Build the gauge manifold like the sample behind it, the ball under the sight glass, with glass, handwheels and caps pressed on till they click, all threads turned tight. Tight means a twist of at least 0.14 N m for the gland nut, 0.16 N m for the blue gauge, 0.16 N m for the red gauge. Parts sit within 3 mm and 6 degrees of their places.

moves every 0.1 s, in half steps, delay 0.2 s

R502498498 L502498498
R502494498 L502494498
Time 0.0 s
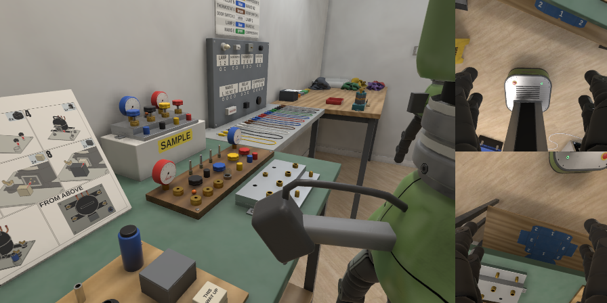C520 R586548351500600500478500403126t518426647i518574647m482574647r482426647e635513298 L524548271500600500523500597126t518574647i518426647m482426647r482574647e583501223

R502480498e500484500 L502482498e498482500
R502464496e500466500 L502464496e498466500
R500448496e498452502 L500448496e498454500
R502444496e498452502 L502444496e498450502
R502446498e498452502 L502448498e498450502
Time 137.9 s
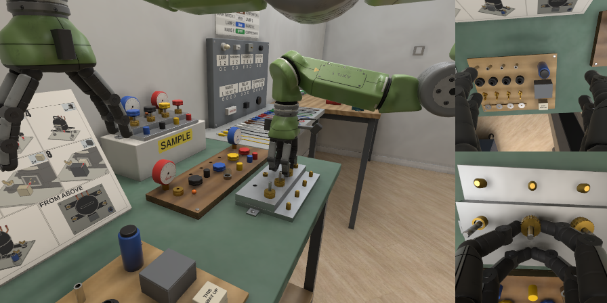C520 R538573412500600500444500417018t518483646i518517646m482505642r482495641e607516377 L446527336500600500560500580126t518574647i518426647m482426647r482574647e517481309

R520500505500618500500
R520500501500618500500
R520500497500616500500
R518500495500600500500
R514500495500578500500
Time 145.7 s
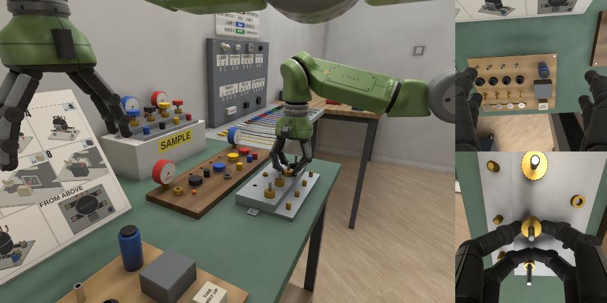C520 R544574413500600500416500554017t519484645i518517646m482505640r482496640e611519375 L447527336500600500560500580126t518574647i518426647m482426647r482574647e517481309

hold
R502498502500502500500
hold
Rt500524488i500464480m500475484r500525484
Rt500501500i500499500m500499500r500501500
R502496500t500499500i500501500m500501500r500499500
Rt500499500i500501500
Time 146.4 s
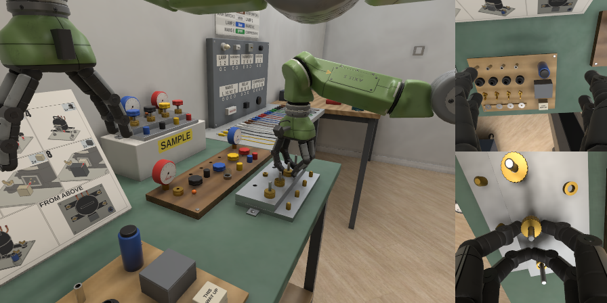C520 R545574413500600500429500570018t518483645i518517646m482505641r482495641e612519374 L447527336500600500560500580126t518574647i518426647m482426647r482574647e517481309

R502498500t500499499i500501499m500500499r500500499
Rt500499500i500501500m500501500r500499500
Rt500494500i500505500m500511503r500489503
Rt500492501m500513504r500486504
Rt500495501m500513504r500486504
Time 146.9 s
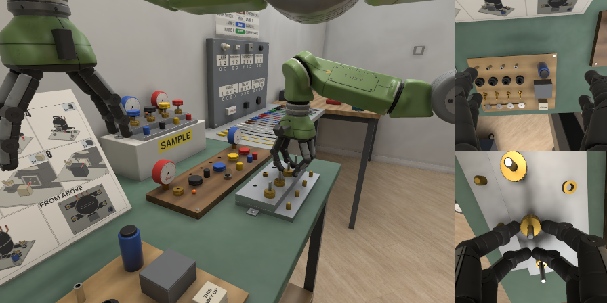C520 R545573413500600500429500570024t518480646i518520646m482508642r482492642e612519374 L447527336500600500560500580126t518574647i518426647m482426647r482574647e517481309

Rt500500501m500509502r500491502
Rr500495501
R500486498500498500500t500501500m500503501
R498460498500496500500r500498501
R486446495500472500500
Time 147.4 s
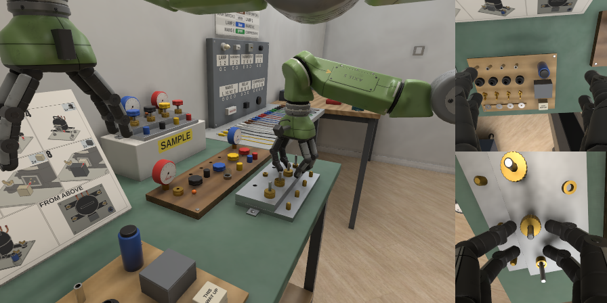C520 R545573413500600500429500570033t518475647i518525646m482523646r482477646e612519374 L447527336500600500560500580126t518574647i518426647m482426647r482574647e517481309

R465448488500436500500
R449462481500406500500
R439478478500392500500
R437488478500388500500
R437492478500386500500
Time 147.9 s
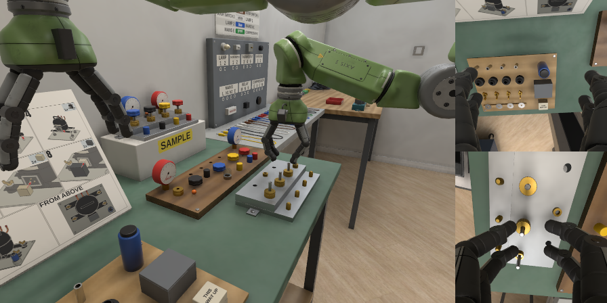C520 R537562410500600500404500529034t518475647i518525646m482525647r482475647e606517377 L447527336500600500560500580126t518574647i518426647m482426647r482574647e517481309

R439492478500386500500
R441492476500386500500
R439490476500388502500
R439490478500388502500
R439490480500388502500
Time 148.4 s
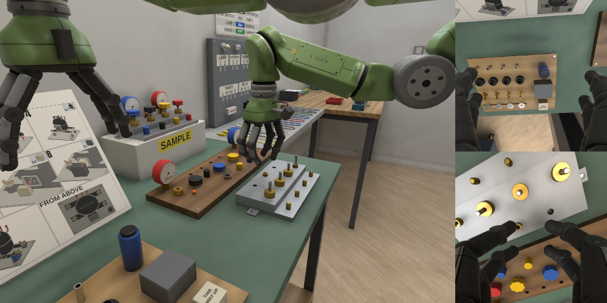C520 R521561404501600500425501434034t518475647i518525646m482525647r482475647e594513380 L447527336500600500560500580126t518574647i518426647m482426647r482574647e517481309

R439492478500386500500
R439492478500388500500
R439492478500388502500
R441490478500388502500
R441490478500386502500
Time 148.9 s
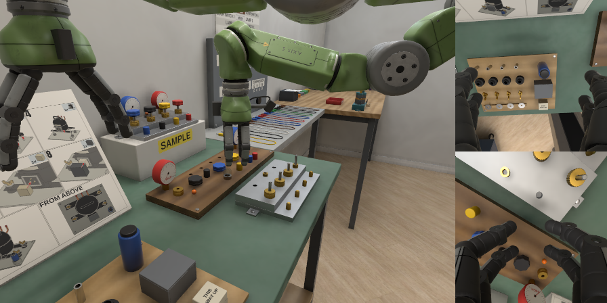C520 R504559399501600500514500401034t518475647i518525646m482525647r482475647e580506381 L446527336500600500560500580126t518574647i518426647m482426647r482574647e517481309

R439490478500386502500
R439492478500388502500
R439490478500388502500
R441490478500388500500
R441498480500390502500
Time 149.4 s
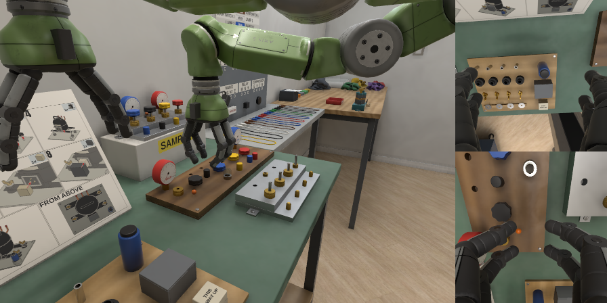C520 R488557393501600500591499458034t518475647i518525646m482525647r482475647e566498381 L446527336500600500560500580126t518574647i518426647m482426647r482574647e517481309

R443510478500394502500
R455526483500414502500
R475542490500446502500
R492544496500474502500
R500524500
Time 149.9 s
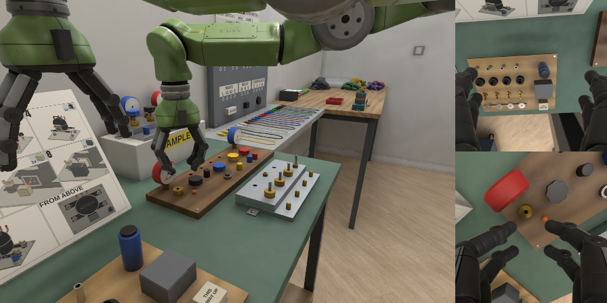C520 R474560388501600500590499543034t518475647i518525646m482525647r482475647e551487380 L446527336500600500560500580126t518574647i518426647m482426647r482574647e517481308

hold
hold
hold
R504498500
R504500500
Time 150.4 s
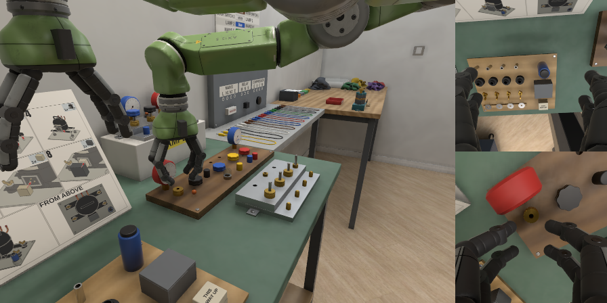C520 R473565388500600500587500549034t518475647i518525646m482525647r482475647e548486380 L447527336500600500560500580126t518574647i518426647m482426647r482574647e517481308

R504508500e496504502 L502508500e496508502
R504522500e494512504 L504524500e496522502
R504534500e494520504 L504536500e498532502
R504532500e494524504 L504532500e496532502
R504522500e498526502 L502522500e496526502
R504508500e500522502 Le494516502
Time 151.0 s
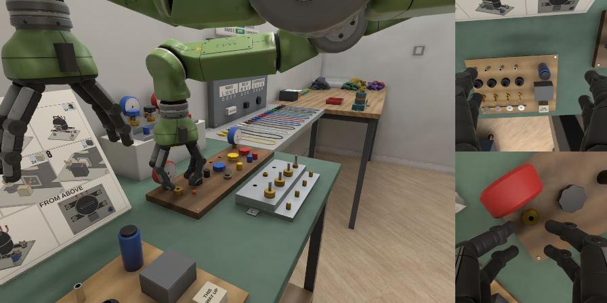C520 R473569388500600500587500548034t518475647i518525646m482525647r482475647e548488380 L447531336500600500560500580126t518574647i518426647m482426647r482574647e517485308

Re500508502
Re496498502 Le496500502
hold
hold
R502506500500504500500
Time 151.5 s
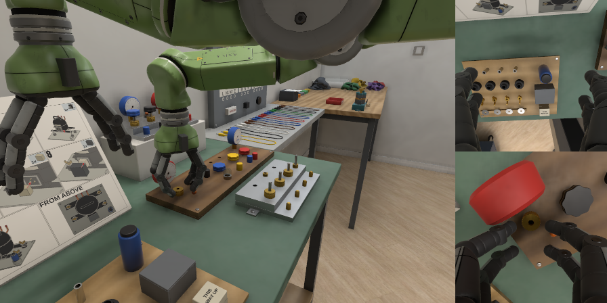C520 R473572388500600500588500548034t518475647i518525646m482525647r482475647e549493380 L446534336500600500560500580126t518574647i518426647m482426647r482574647e517489309

R502516500500508500500
R502520500500508502500 L504498500
R504516498t500503500i500498500m500497500r500503500
R504510498500502500500t500509500i500492500m500491500r500509500
R504504500t500513500i500489500m500488500r500512500
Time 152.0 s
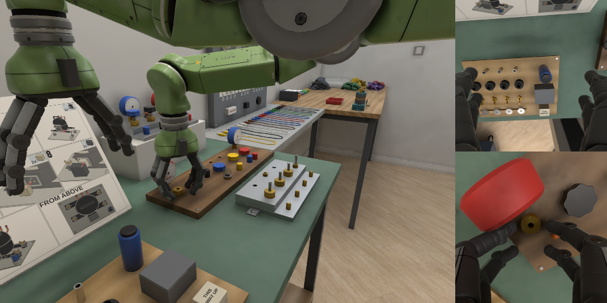C520 R473575388500600500589500545034t518475647i518525646m482525647r482475647e548492380 L446534336500600500560500580126t518574647i518426647m482426647r482574647e517489309

Rt500506500i500489500m500493500r500508500
Rt500500499i500501500m500494500r500506500
Rt500506497i500494497m500496498r500504498
Rt500512496i500488495m500491496r500509496
Rt500515495i500482493m500486493r500514493
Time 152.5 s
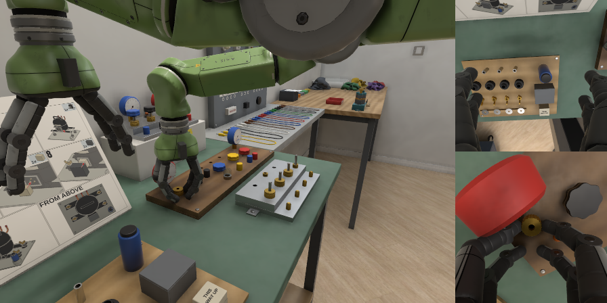C520 R473576388500600500590500544022t518482648i518520648m482514647r482486647e547492380 L447534336500600500560500580126t518574647i518426647m482426647r482574647e517489308

Ri500481493
Rm500493497
Rr500507497
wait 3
R506496500
hold
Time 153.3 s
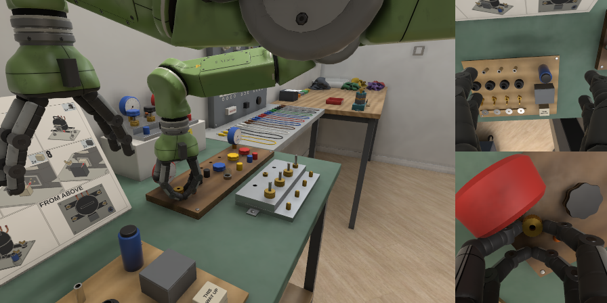C520 R473577388500600500590500544019t518484647i518520647m482506643r482494643e547492380 L446534336500600500560500580126t518574647i518426647m482426647r482574647e517489308

hold
hold
hold
R504492500e498492502 L504492500e496492502
R504484500e498484502 L504484500e496484502
R504480500e498480502 L504480500e496484502
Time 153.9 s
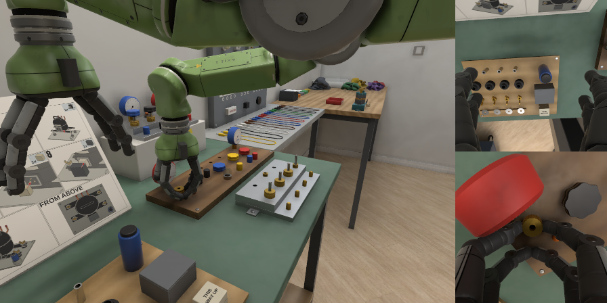C520 R473576388500600500590500544019t518484647i518520647m482506643r482494643e547493380 L446534336500600500560500580126t518574647i518426647m482426647r482574647e517489308

Re498486502
hold
L502500500
hold
hold
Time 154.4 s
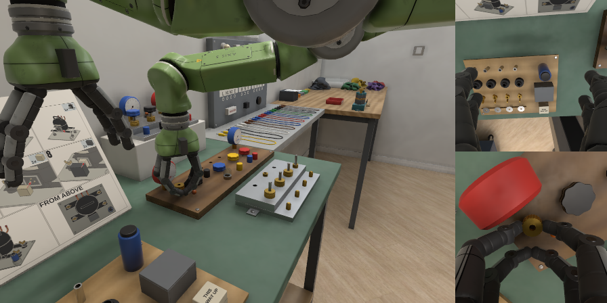C520 R473574388500600500590500544019t518484647i518520647m482506643r482494643e548490380 L447532336500600500560500580126t518574647i518426647m482426647r482574647e517486308

R522486507500496502500
R543474517500492502500
R572472527500488500500
R592474534500484500500
R606482541500482498500
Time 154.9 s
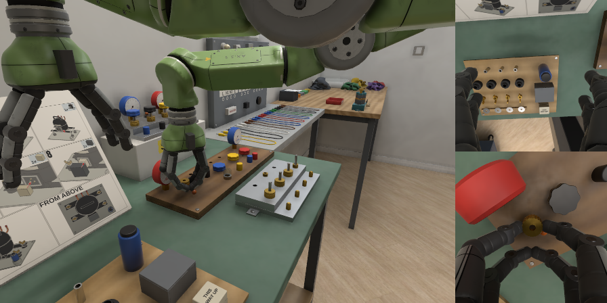C520 R478571390499600500588500547019t518484647i518520647m482506643r482494643e553495380 L446532336500600500560500580126t518574647i518426647m482426647r482574647e517486309

R606484541498482498500
R604484540498482498500
R604486540500480498500
R606486543500480498500
R608486543500480498500
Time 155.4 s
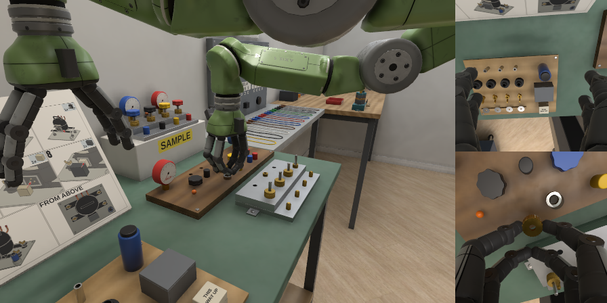C520 R503566400499600500580501560019t518484647i518520647m482506643r482494643e577506381 L447532336500600500560500580126t518574647i518426647m482426647r482574647e517486309

R608484541500480498500
R606484541500480498500
R606484543500482498500
R606486541500482498500
R604488540500480498500
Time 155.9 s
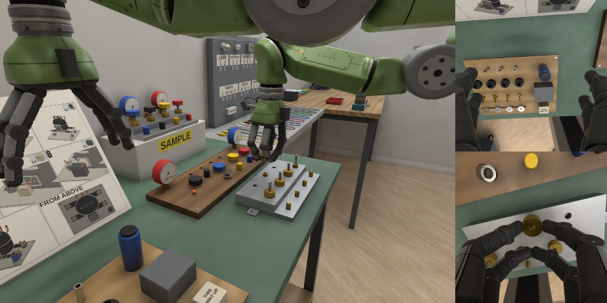C520 R529563411499600499568501573019t518484647i518520647m482506643r482494643e598508380 L447532336500600500560500580126t518574647i518426647m482426647r482574647e517486309

R598492538502482498500
R578504531502486498500
R557514522500490498500
R529512510500494498500
R512506503
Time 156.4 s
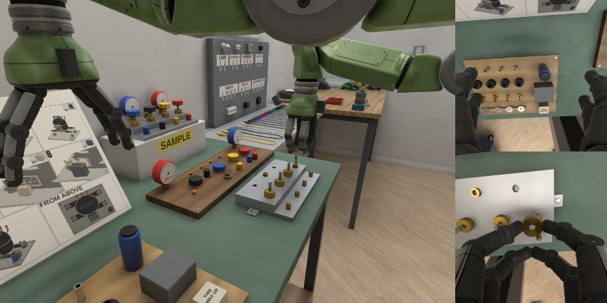C520 R552561420499600500557501582019t518484647i518520647m482506643r482494643e613507374 L447532336500600500560500580126t518574647i518426647m482426647r482574647e517486309

hold
hold
hold
hold
hold
hold
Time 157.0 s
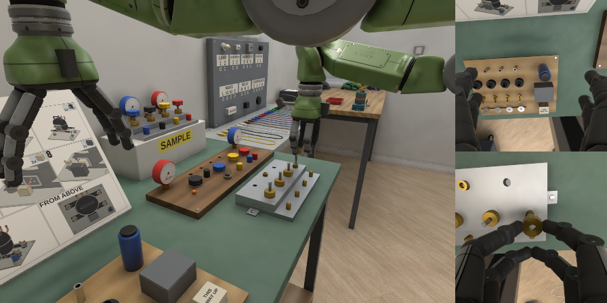C520 R554563421500600500556500583019t518484647i518520647m482506643r482494643e614507373 L446532336500600500560500580126t518574647i518426647m482426647r482574647e517486309

R500500498
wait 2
R502498500
R502502498
R500510496
R500516496
R500516498
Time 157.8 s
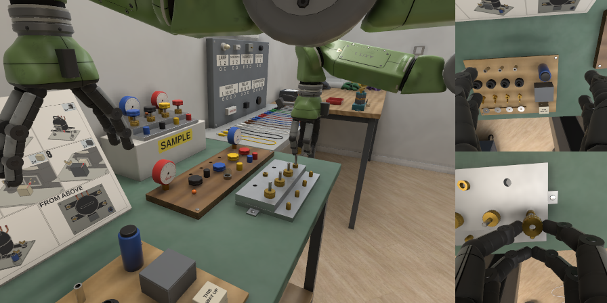C520 R554563421500600500556500583019t518484647i518520647m482506643r482494643e614507373 L447532336500600500560500580126t518574647i518426647m482426647r482574647e517486309

R502516498
R502514498
R502508500
hold
hold
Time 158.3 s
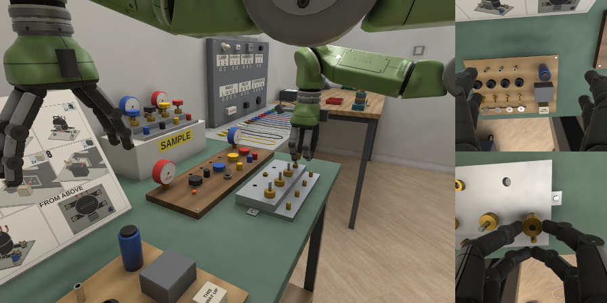C520 R554567420500600500556500583019t518484647i518520647m482506643r482494643e615508373 L446532336500600500560500580126t518574647i518426647m482426647r482574647e517486309

R502500498
hold
R502504498
R502512500
R502520500
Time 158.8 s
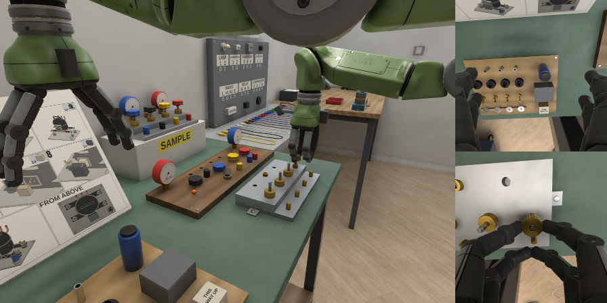C520 R554568420500600500556500583019t518484647i518520647m482506643r482494643e615509373 L447532336500600500560500580126t518574647i518426647m482426647r482574647e517486309

R502522500
R500518498500516500500
R496508496500542500500
R491502491502572500500
R487500491500598500500
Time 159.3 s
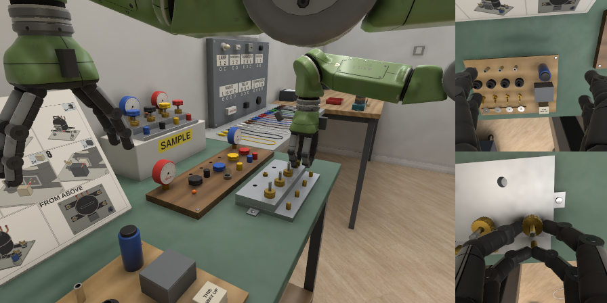C520 R554572420500600499559500581019t518484647i518520647m482506643r482494643e615510373 L447532336500600500560500580126t518574647i518426647m482426647r482574647e517486309

R484500493500614502500
R482500497500622502500
R482500501500622500500
R484500505498622500500
R485500509500620500500
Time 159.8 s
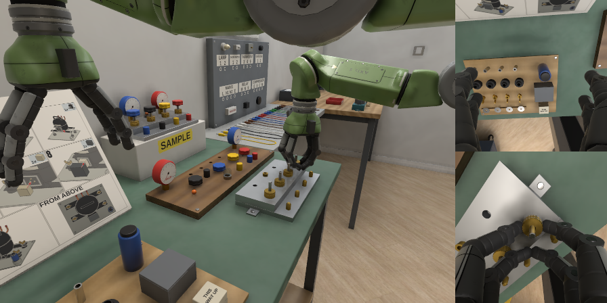C520 R550573418500600500600500510019t518485647i518520647m482506643r482494643e613513374 L447532336500600500560500580126t518574647i518426647m482426647r482574647e517486309

R487500511500620500500
R491500513500620500500
R495500516500622502500
R499500518500622502500
R501498518500620500500
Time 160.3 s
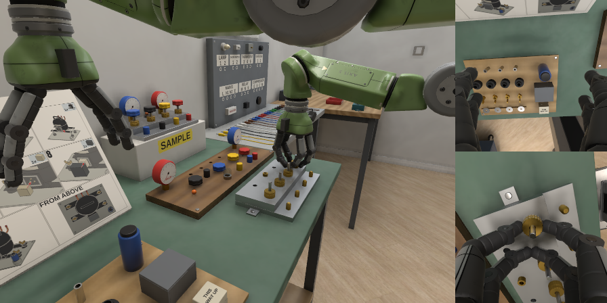C520 R546573421500600500557500418019t518484647i518520647m482506643r482494643e609516376 L446532336500600500560500580126t518574647i518426647m482426647r482574647e517486309

R507500516500620500500
R509500517500622500500
R513500513500622502500
R515500511500620500500
R518500507500620500500
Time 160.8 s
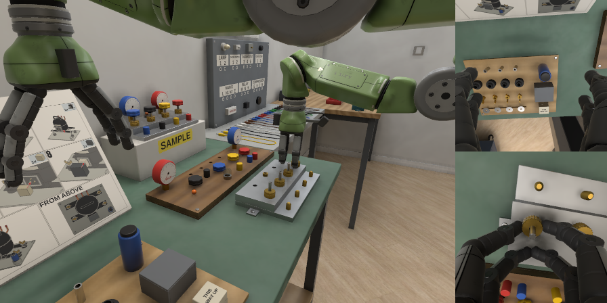C520 R546573426500600500455500411019t518484647i518520647m482506643r482494643e607518378 L446532336500600500560500580126t518574647i518426647m482426647r482574647e517486309

R520500505500620500500
R520498499500622502500
R520498495500622500500
R518500493500610500500
R514500493500592500500
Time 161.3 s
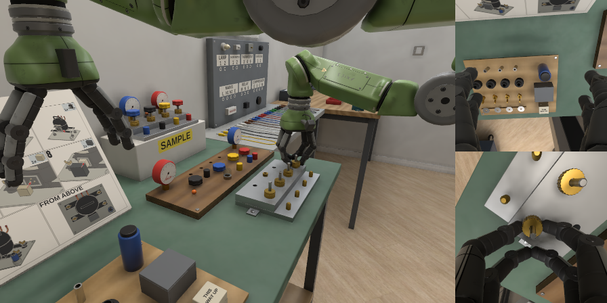C520 R551573428500600500400500496019t518484647i518519647m482506643r482494643e609521378 L447532336500600500560500580126t518574647i518426647m482426647r482574647e517486309

R510498493500564500500
R504498496500530500500
hold
Rt501512496i499481493
Ri499481493
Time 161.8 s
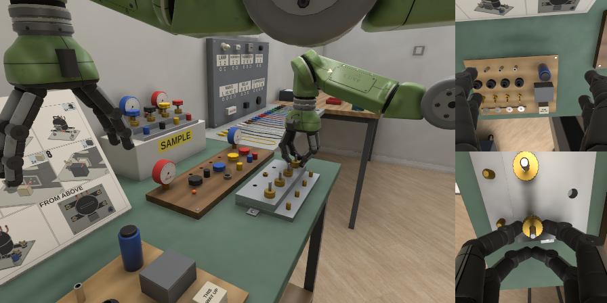C520 R553573426500600500420500560019t518484647i518520647m482506643r482494643e611522376 L447532336500600500560500580126t518574647i518426647m482426647r482574647e517486309

Rt501512495i499481492
Ri499480492
R500500498i499481493
hold
hold
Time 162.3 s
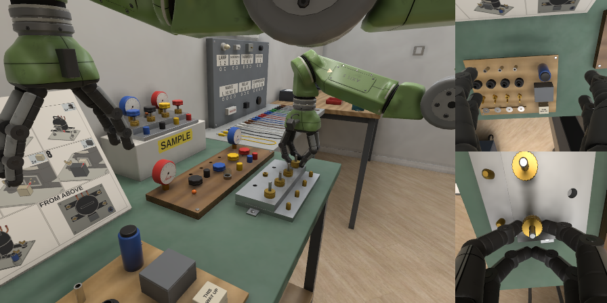C520 R553573426500600500420500560019t518484647i518519646m482506643r482494643e611522376 L447532336500600500560500580126t518574647i518426647m482426647r482574647e517486309

Rt500509497i499486495m500495498r500505498
Rt500503499i500495499m500498499r500502499
Rt500499500i500501500m500501500r500499500
Rt500499500i500501500m500501500r500499500
Rt500498500i500502500m500502500r500498500
Rt500498500i500502500m500502500r500498500
Rt500495500i500505500m500508501r500492501
Rt500494499i500507500m500513502r500487502
Ri500504499m500513502r500487502
Ri500500499m500510502r500491502
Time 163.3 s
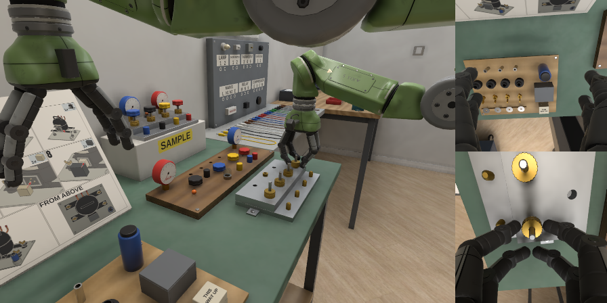C520 R553573426500600500420500560027t518479647i518523647m482510644r482490644e611522376 L446532336500600500560500580126t518574647i518426647m482426647r482574647e517486309

R500498500500496500500i500498500r500494501
R496498498500474500500r500497501
R490496495500444500500
R487496489500414500500
R487498485500394500500m500501500
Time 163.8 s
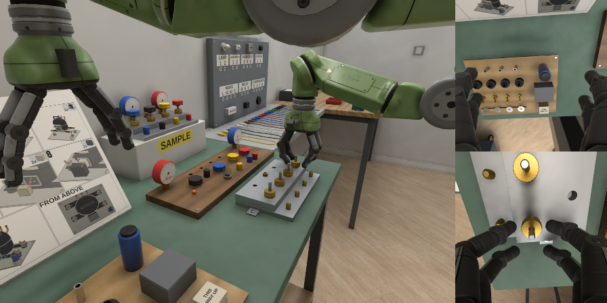C520 R553573426500600500416500554034t518475646i518526646m482524646r482476646e610522376 L447532336500600500560500580126t518574647i518426647m482426647r482574647e517486309

R491498485500384500500
R497500492500382500500
R498498496500382500500
R500498498500382500500
R500500498500382500500
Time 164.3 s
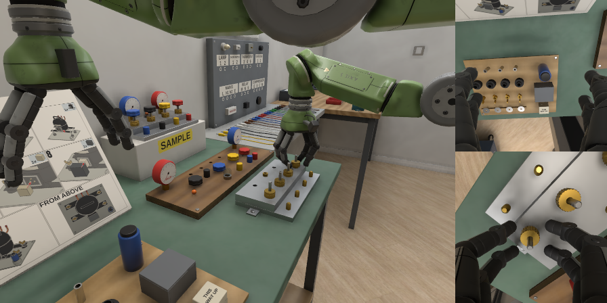C520 R550572424500600500405500468034t518475646i518525647m482525646r482475647e610520376 L446532336500600500560500580126t518574647i518426647m482426647r482574647e517486309

R500500498500382500500
R500500496500382500500
R502498496500382500500
R502498496500382500500
R502500496500382500500
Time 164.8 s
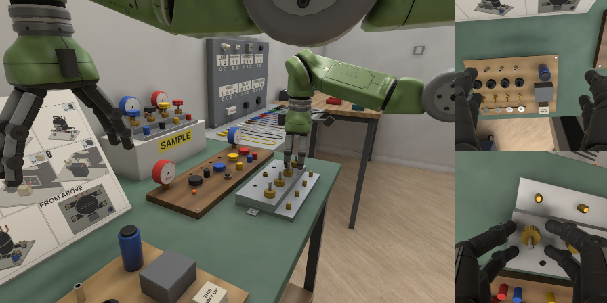C520 R549572423500600500480500402034t518475646i518525647m482525646r482475647e610518376 L447532336500600500560500580126t518574647i518426647m482426647r482574647e517486309

R502498496500382500500
R504498496500382500500
R504498498500382502500
R504500498500382500500
R504500498502382500500
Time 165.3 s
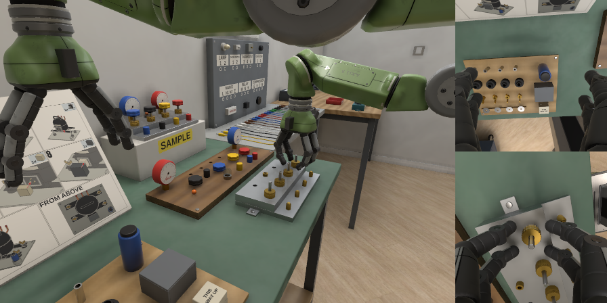C520 R549572422500600500574500433034t518475646i518525647m482525646r482475647e611516376 L447532336500600500560500580126t518574647i518426647m482426647r482574647e517486309

R506500496500382500500
R511498491500382500500
R515498487500386500500
R519500487500400502500
R518500493500422502500t500502500i500497500m500498500r500503500
